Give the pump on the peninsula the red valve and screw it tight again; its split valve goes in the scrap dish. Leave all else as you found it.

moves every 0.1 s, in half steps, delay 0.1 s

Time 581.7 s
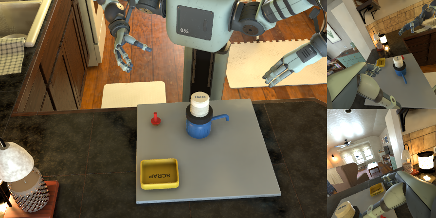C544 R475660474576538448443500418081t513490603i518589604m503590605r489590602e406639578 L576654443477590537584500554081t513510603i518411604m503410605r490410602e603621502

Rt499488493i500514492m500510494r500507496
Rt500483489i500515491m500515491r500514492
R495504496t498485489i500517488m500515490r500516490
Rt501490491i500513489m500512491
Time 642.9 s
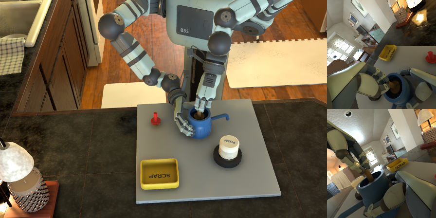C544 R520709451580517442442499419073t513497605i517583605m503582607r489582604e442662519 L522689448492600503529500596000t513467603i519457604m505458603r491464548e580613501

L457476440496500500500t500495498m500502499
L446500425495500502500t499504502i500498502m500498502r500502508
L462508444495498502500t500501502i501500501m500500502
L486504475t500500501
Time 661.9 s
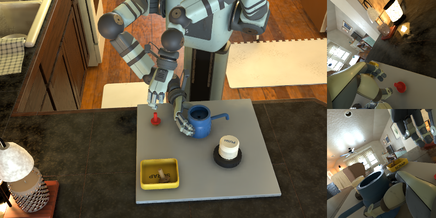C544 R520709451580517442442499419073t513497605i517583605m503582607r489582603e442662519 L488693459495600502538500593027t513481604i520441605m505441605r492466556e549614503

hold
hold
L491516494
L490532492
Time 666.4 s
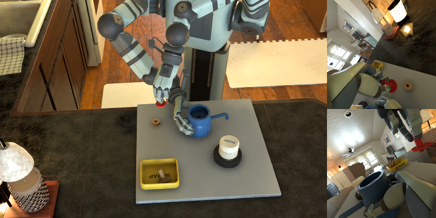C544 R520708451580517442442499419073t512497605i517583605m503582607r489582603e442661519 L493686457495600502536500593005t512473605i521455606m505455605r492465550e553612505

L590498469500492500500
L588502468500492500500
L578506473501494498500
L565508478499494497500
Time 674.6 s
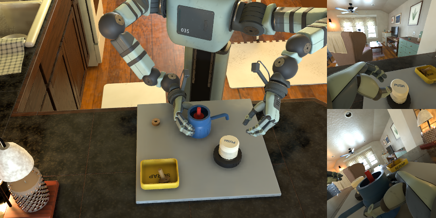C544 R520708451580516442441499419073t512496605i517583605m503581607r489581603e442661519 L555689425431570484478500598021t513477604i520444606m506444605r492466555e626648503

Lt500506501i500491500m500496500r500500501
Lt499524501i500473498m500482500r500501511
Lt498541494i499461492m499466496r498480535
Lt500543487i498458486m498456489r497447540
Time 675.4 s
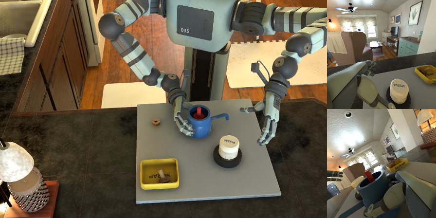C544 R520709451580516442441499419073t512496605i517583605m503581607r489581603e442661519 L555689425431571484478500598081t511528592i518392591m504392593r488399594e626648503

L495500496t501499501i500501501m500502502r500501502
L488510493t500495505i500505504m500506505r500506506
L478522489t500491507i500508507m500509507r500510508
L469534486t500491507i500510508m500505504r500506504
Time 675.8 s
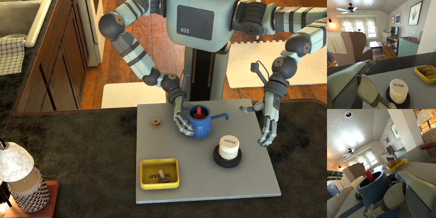C544 R520708451580516442441499419073t512496605i517583605m503581607r489581603e442661519 L555690425431571484478500598081t513529592i518392591m504392593r489393591e626648502

L463542485i500504503m500505503r500505503
L461546484t500498502i500503502m500502502
L463544485t500500499i500505502m500504502
L470534488t500505496i500501501m500501501
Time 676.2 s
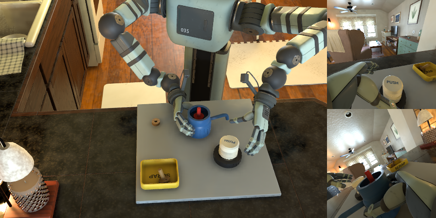C544 R520709451580516442441499419073t512496605i517583605m503581607r489581603e442661519 L548698423431571484478500598081t513520599i518399597m504399598r489400596e620646497

L478524491t500501499i500501501m500502501
L487512495t500496502i500501500
L493504497t500484507i500508503m500505501
Lt500499501i500499500m500500501
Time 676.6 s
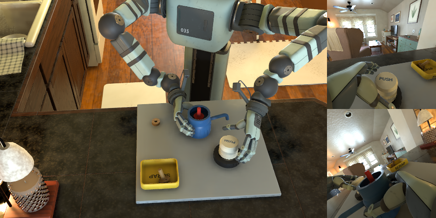C544 R520709451580516442441499419073t512496605i517583605m503581607r489581603e442661519 L544704421431571484477500597081t512522597i518402599m504401599r489401597e616646493

Lt500496502i500501501m500501501
R496508500 Lt493501499i500506503m500506504r499500502
Lt487497500i500514504m500513503
Lt490489503i501514504m499514502r499499501
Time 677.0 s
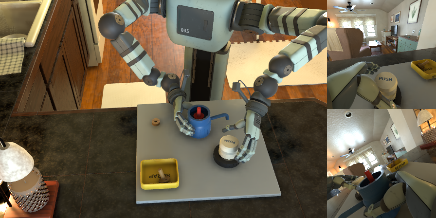C544 R520709451580516442441499419073t512496605i517583605m503581607r489581603e442661519 L544704422431571484478500597081t511515601i518405601m504403601r489400597e616646493

Lt496487503i501514503m499514502r500498500
Lt502478505i500515502m500512502r500498499
Lt503479503i499514501m500511502
Lt503482501i499514500m500511501
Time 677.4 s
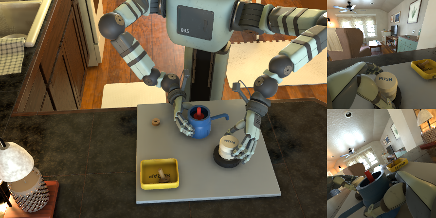C544 R520709451580516442441499419073t512496605i517583605m503581607r489581603e442661519 L544704422431571484478500597067t502501604i518424605m503421605r488398598e616646493

Lt503487499i499513499m500511500
Lt507485499i500514499m500511500
Lt511479498m501512499
Lt513472497m501513498
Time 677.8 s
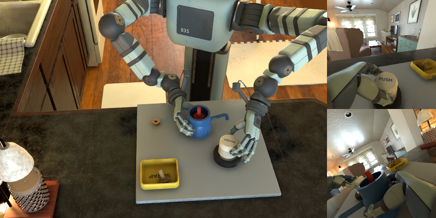C544 R520709451580516442441499419073t512496605i517583605m503581607r489581603e442661519 L544704422431571484478500597050t504494605i518431606m503431606r488398597e616646493

Lt512468495m501513497
Lt509468494i499513498m500512497
Lt506468493
hold
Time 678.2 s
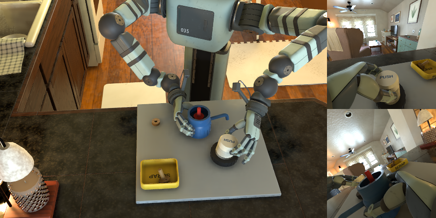C544 R520709451580516442441499419073t512496605i517583605m503581607r489581603e442661519 L544704422431571484478500597049t517492606i519429606m503432606r488398597e616646493

hold
L496500499
hold
hold
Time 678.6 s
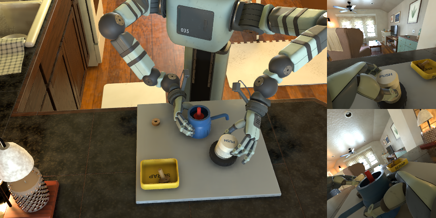C544 R520709451580516442441499419073t512496605i517583605m503581607r489581603e442661519 L544704422431571484478500597048t521491605i518428605m503432606r488398597e616646493

hold
L497492497
L497480497
L497462497
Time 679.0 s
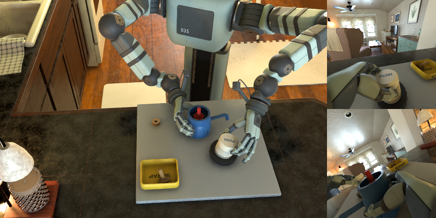C544 R520709451580516442441499419073t512496605i517583605m503581607r489581603e442661519 L544702422431571484478500597048t521491605i518428605m503432606r488398597e616646494

L497446497
L494424498
L492408503501498498500
L483410517501494498500
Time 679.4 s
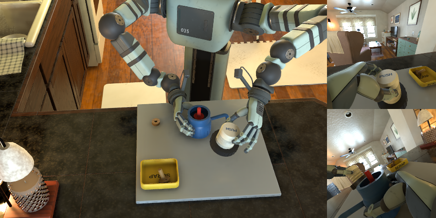C544 R520709451580516442441499419073t512496605i517583605m503581607r489581603e442661519 L543689422431571484478500597048t521491605i518428605m503432606r488398597e616641496

L473426530501488498500
L464452542501476498500
L457474549501466498500
L451490558500462500500
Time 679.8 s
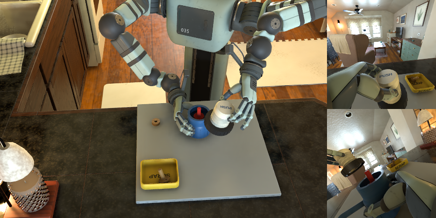C544 R520709451580516442441499419073t512496605i517583605m503581607r489581603e442661519 L538675430434571476466500594048t521491605i518428605m503432606r488398597e610629499

L447498563500462500500
L446502565500462500500e444454521
L447502563500462500500
L459504548500470500500
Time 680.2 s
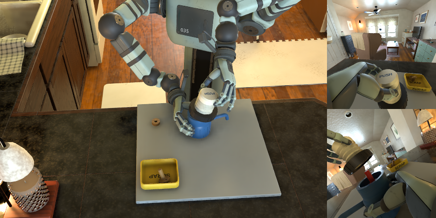C544 R520709451580516442441499419073t512496605i517583605m503581607r489581603e442661519 L527674444442571459442500581048t521490605i518428605m503432606r488398597e587614502

L472502532500480500500e490478530
L486502514500488500500e525488523
Le550498509
hold
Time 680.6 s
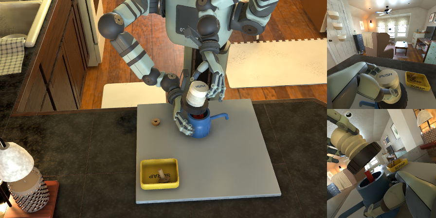C544 R520709451580516442442498419073t512496605i517583605m503581607r489581603e442662519 L522674451448571452432500573048t521490605i518428605m503432606r488398597e570608507

hold
hold
hold
hold
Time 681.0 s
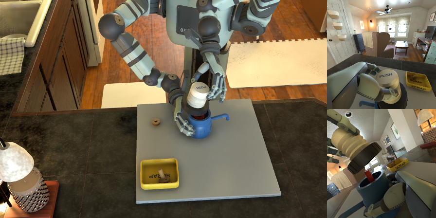C544 R520709451580516442442499419073t512496605i517583605m503581607r489581603e442662519 L522675450448571452432499573048t521490605i518428605m503432606r488398597e569608507

hold
L495500496500500500500
hold
hold
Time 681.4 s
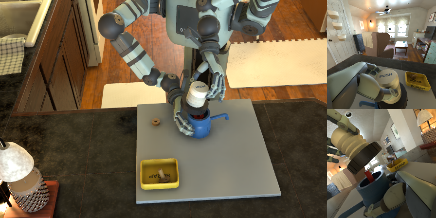C544 R520709451580516442441498419073t512496605i517583605m503581607r489581603e442662519 L522675451448571452432499573048t521490605i518428605m503432606r488398597e569608507

L499504497499500491500e549494511
L497506501498500484500
L496510505496498477500e513484527
L495514507494498472500e502484527
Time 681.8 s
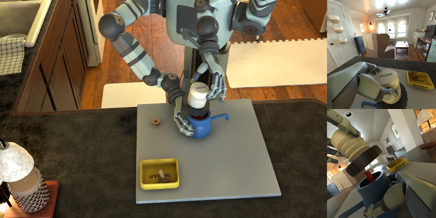C544 R520709451580516442441499419073t512496605i517583605m503581607r489581603e442662519 L522676451453574452432505573048t521490605i518428605m503432606r488398597e566607509

L494516504495500474500e508490518
L496520500498500482500e517492511
L499522497499498491500e527492507
L500522496e533492503
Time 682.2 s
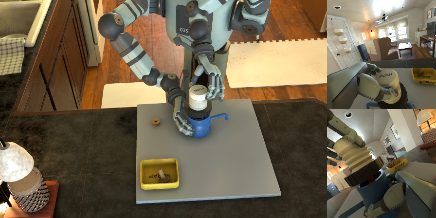C544 R520709451580516442441498419073t512496605i517583605m503581607r489581603e442662519 L522680453466579450434518573048t521490605i518428605m503432606r488398597e556606513

L498522495e538492498
L498520495
L495518496
L495512496
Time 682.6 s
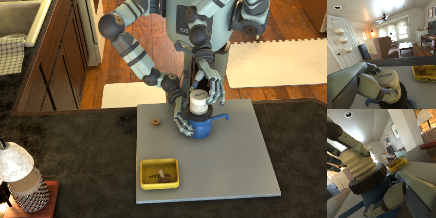C544 R520709451580516442442499419073t512496605i517583605m503581607r489582603e442662519 L523684453466579449434518573048t522490605i518428605m503432606r488398597e552607513

hold
L495508496
hold
Rt502528501r500494501
Lt496495500i500495500m500494500
